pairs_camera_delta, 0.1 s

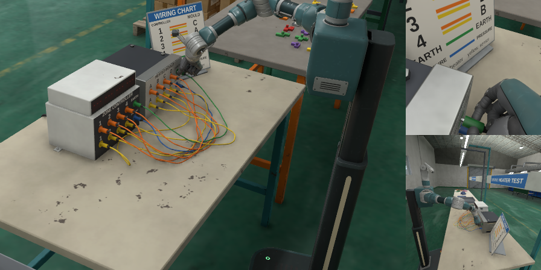R -93 -248 2278, -52 70 49, 44 -27 86, 0, tips 17 36 105, 18 58 108, 6 45 63, -10 43 56, -22 42 51. Base. Camera 1948, 7 -85 -53

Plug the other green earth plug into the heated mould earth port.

position x=-8 y=-2 z=-2 rotation rx=+0.0 ry=-0.3 rz=+0.1 grip=-1 thumb thumb_x=+4 thumb_y=+21 thumb_z=-14 index index_x=+5 index_y=-22 index_z=-16 middle middle_x=+0 middle_y=+0 middle_z=+0 ring ring_x=+0 ring_y=+0 ring_z=+0 little little_x=+0 little_y=+0 little_z=+0 | base forward=+0 left=+0 turn_left=+0.0
